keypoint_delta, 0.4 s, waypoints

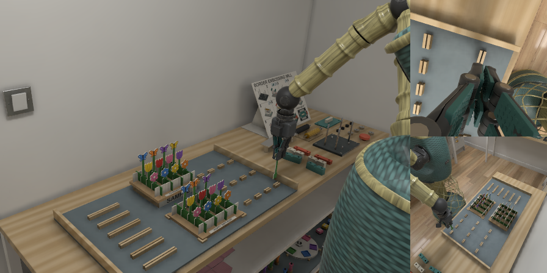R 323 671 1314, 0 100 0, 71 0 -70, 2. Base. Camera 833, 2 42 91, 100 -5 0

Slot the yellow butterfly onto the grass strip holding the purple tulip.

R362478429503499497496499504 B500500500
